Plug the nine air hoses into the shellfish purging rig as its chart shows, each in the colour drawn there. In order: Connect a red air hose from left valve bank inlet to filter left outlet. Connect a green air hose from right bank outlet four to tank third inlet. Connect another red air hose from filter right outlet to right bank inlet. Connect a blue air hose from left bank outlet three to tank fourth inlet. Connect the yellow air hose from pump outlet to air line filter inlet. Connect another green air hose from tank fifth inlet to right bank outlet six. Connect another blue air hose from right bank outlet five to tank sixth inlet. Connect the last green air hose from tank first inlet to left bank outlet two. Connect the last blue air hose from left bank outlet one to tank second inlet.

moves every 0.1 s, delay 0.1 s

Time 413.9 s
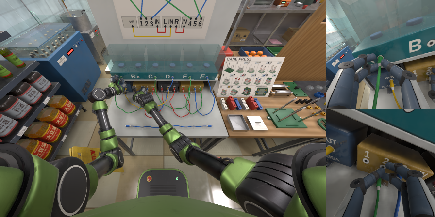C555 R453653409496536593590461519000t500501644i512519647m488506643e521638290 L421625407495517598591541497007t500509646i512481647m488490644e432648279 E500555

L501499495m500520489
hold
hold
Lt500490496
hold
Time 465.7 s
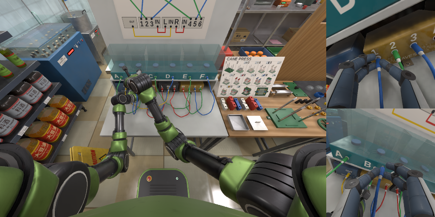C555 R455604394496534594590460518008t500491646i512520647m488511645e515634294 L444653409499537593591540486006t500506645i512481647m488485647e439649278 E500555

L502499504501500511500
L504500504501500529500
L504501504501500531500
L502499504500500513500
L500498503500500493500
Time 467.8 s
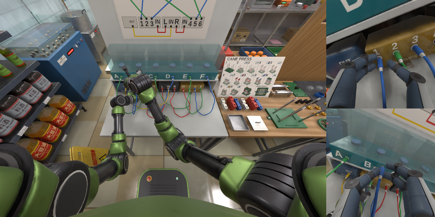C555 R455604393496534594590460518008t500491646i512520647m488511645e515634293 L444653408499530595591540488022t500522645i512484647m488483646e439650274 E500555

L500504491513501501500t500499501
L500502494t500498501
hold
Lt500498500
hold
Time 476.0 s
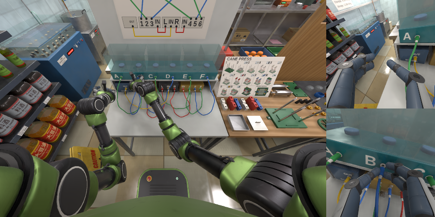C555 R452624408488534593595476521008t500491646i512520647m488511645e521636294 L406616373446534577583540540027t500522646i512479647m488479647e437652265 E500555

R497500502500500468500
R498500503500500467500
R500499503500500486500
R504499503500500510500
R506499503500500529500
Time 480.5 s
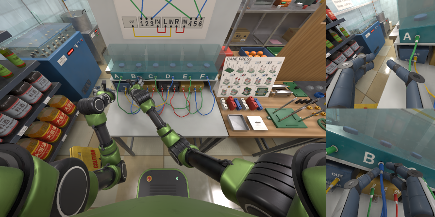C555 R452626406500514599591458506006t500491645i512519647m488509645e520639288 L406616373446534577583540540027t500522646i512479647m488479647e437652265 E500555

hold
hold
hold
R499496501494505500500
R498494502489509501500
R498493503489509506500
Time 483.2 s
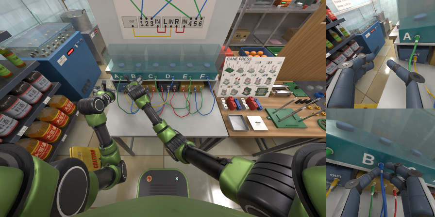C555 R451625407509525596591458503006t500491645i512519647m488509646e515634292 L406616372446534577583540540028t500523646i512478647m488478647e438652265 E500555

Rt500477500i500514500m500522500
R501500501t500490500m500510500 L500500500
R501498497t500500501m500501500
R501495493t500502500
R501490485
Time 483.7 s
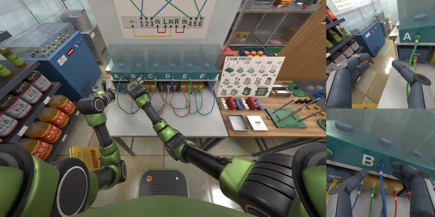C555 R451624408509525596591458502052t500464645i512532647m488534647e515634292 L406616373446534577583540540050t500534646i512467647m488467647e437652265 E500555

R501486477t500501500
R501486465500501500500
R500488455500502500500
R500492444500504501500
R503493439500505501500
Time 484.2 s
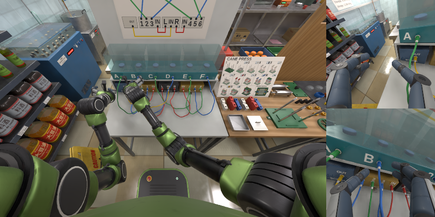C555 R451620397509525596591458502050t500466646i512532647m488534647e515637287 L406616373446534577583540540050t500534646i512467647m488467647e437652265 E500555

R519492447499509501500
R538490461498512501500 L503498499
R556490477498513501500 L510497499
R566491488498511501500 L519498499
R570492493498509500500 L527509499
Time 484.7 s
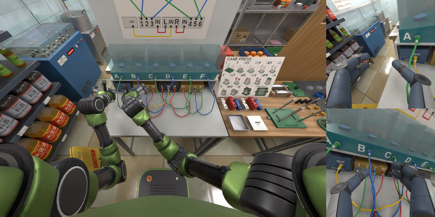C555 R461617378520527594591460492050t500466646i512532647m488533647e520643277 L407616373446534577583540540050t500534646i512467647m488467647e438652266 E500555

R571493494499507500500 L531522499
R570494493499507500500 L525529499
R570495493499506500500 L516527498
R570496493499506500500 L507517498
R570497493499506500500 L503508499
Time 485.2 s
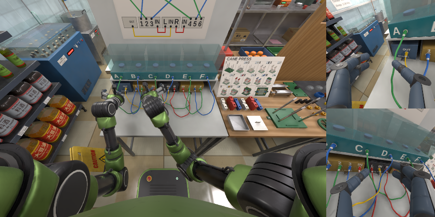C555 R490614375530529591590460483050t500466646i512532647m488533647e531648273 L417624373446534577582540540050t500534646i512467647m488467647e441654258 E500555

R570498493499506500500
R570499494499506500500
R570500494499506500500
R570501494499506501500
R570501494500506501500
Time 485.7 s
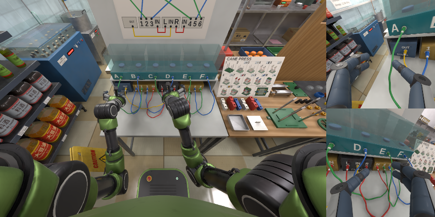C555 R520614372537531588589460477050t500466646i512532647m488533647e543652267 L417626373446534577582540540050t500534646i512467647m488467647e441654256 E500555

R569503495500506500500
R569505496499506500500
R569507496499506500500
R569510498499507500500
R568514499499507500500
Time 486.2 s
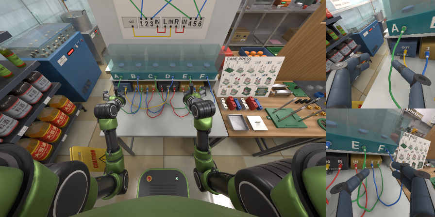C555 R550615371543532584587460470050t500466646i512532647m488533647e550653260 L417626373446534577583540540050t500534646i512467647m488467647e441654256 E500555

R563518502499508500500
R557521503499508501500
R544521504499507501500
R531517504499505500500
R516510503
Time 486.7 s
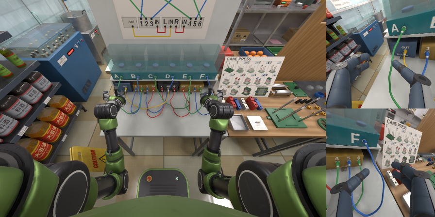C555 R576623372552534579584461462050t500466646i512532647m488533647e553654256 L417626373446534577582540540050t500534646i512467647m488467647e441654256 E500555

R507505501500502500500
hold
hold
hold
hold
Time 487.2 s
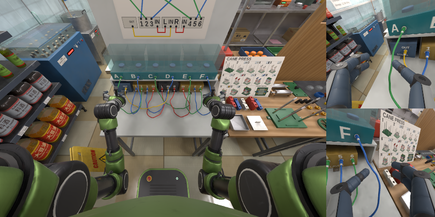C555 R580626372554534577583461460050t500466646i512532647m488533647e554654256 L417626373446534577582540540050t500534646i512467647m488467647e441654256 E500555

hold
R499499499 L499500499
hold
R499499500
R499499500
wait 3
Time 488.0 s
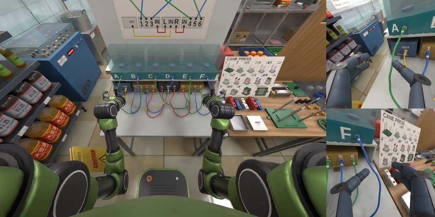C555 R580626373554534577583461460050t500466646i512532647m488533647e554654256 L417626373446534577582540540050t500534646i512467647m488467647e441654256 E500555

hold
hold
hold
hold
hold
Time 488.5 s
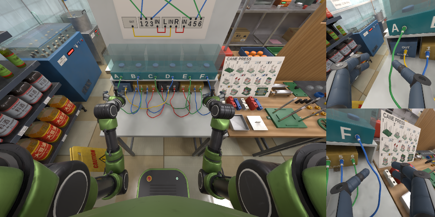C555 R580626373554534577583461460050t500466646i512532647m488533647e554654256 L417626373446534577582540540050t500534646i512467647m488467647e441654256 E500555

done
